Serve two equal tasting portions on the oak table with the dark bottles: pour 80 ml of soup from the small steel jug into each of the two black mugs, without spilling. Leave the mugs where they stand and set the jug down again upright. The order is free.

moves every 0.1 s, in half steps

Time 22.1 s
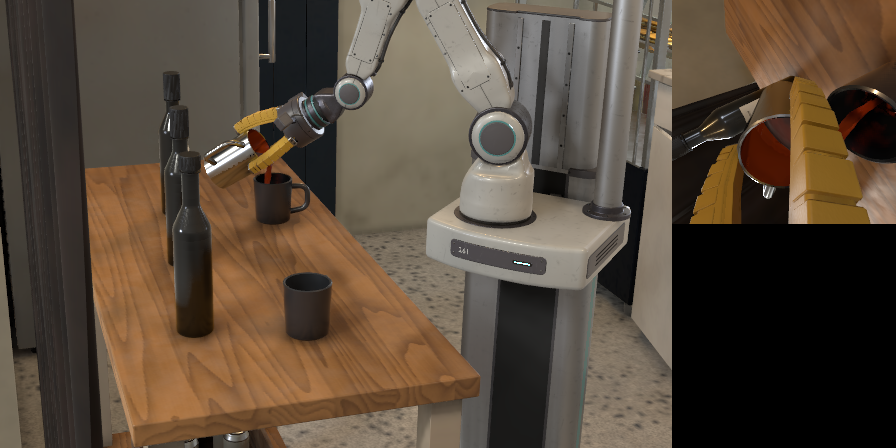C521 R465659772420556522554583485076e540564751

R500496498501500506500
R500498498501500506500
R500498498501500506500
R500500498501500504500
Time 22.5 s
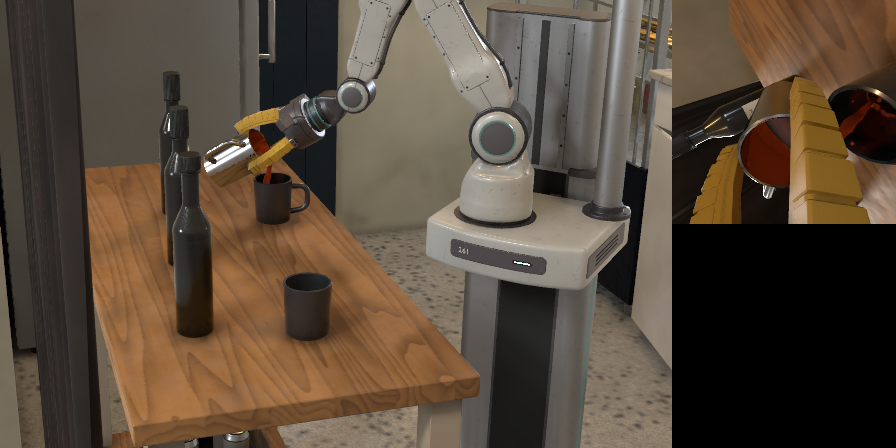C521 R465658772418553522551585486076e539565751

R500500498501500504500
R502498498501500504500
R502498498501500504500
R500498498501500504500
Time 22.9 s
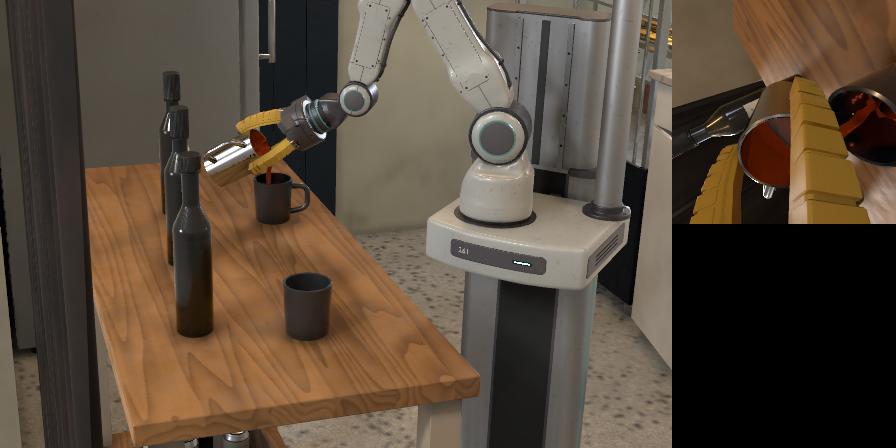C521 R465659772417551523549586486076e538566752

R500498498501500504500
R501498496501500506500
hold
R500500498501500504500
